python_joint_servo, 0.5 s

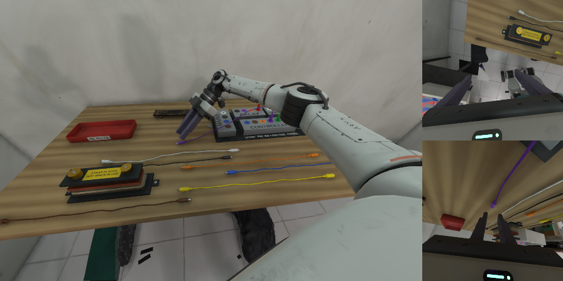R joints 84 32 -87 44 -48 78 96, 620 -160 55, 1 71 -70, -100 1 0, 30. L joints -19 136 36 92 134 -96 27, 410 326 287, 0 0 -100, 0 -100 0, 128. Torso joints 323. Base. Head -29 42. Camera 144 -40 440, 66 -36 -66, -48 -88 0
right.servo_j([1.463, 0.557, -1.519, 0.774, -0.844, 1.362, 1.682])
right.gripper.move(0.030)
left.servo_j([-0.327, 2.372, 0.632, 1.613, 2.330, -1.672, 0.474])
left.gripper.move(0.128)
torso.move(0.323)
base.move(0.000, 0.000, 0.000)
head.move(-0.498, 0.726)

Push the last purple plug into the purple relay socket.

right.servo_j([1.429, 0.528, -1.522, 0.723, -0.850, 1.358, 1.637])
left.servo_j([-0.328, 2.372, 0.632, 1.613, 2.330, -1.672, 0.473])
